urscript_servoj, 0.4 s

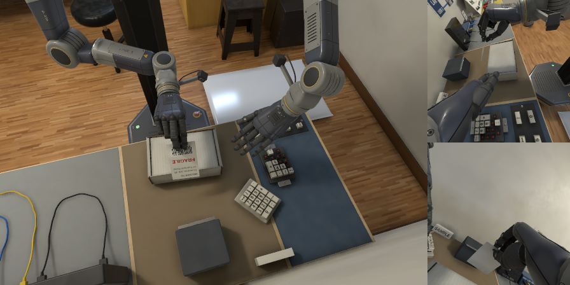R joints -10 9 -51 81 -81 -65 93, 494 42 172, 75 -6 -65, 65 -5 76, 0, tips 14 42 123, 22 52 125, 3 51 124, -10 42 59, -21 40 53. L joints 52 79 -109 65 114 -67 -60, 470 284 135, -31 16 -94, -30 92 26, 28, tips 56 -104 74, 27 -144 96, 4 -150 106, -18 -145 97, -40 -123 85. Torso joints 700. Base. Camera 812 35 768, -45 13 -88, 26 97 2
servoj([-0.1816, 0.1530, -0.8905, 1.4083, -1.4100, -1.1332, 1.6173]) # right
rq_move(255) # right
set_thumb([0.014, 0.042, 0.123]) # right
set_index([0.022, 0.052, 0.125]) # right
set_middle([0.003, 0.051, 0.124]) # right
set_ring([-0.010, 0.042, 0.059]) # right
set_little([-0.021, 0.040, 0.053]) # right
servoj([0.9061, 1.3713, -1.9028, 1.1395, 1.9964, -1.1690, -1.0529]) # left
rq_move(180) # left
set_thumb([0.056, -0.104, 0.074]) # left
set_index([0.027, -0.144, 0.096]) # left
set_middle([0.004, -0.150, 0.106]) # left
set_ring([-0.018, -0.145, 0.097]) # left
set_little([-0.040, -0.123, 0.085]) # left
set_torso([0.700])
set_base([0.000, 0.000, 0.0000])

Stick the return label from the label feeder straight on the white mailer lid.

servoj([-0.2128, 0.1012, -0.9133, 1.4299, -1.4659, -1.2079, 1.6435]) # right
set_thumb([0.018, 0.071, 0.108]) # right
set_index([0.019, 0.035, 0.116]) # right
set_middle([0.005, 0.038, 0.116]) # right
set_ring([-0.011, 0.042, 0.058]) # right
set_little([-0.021, 0.041, 0.052]) # right
servoj([0.9043, 1.3706, -1.9025, 1.1363, 1.9966, -1.1695, -1.0541]) # left
rq_move(181) # left
set_thumb([0.056, -0.103, 0.075]) # left
set_middle([0.004, -0.153, 0.102]) # left
set_ring([-0.018, -0.144, 0.098]) # left
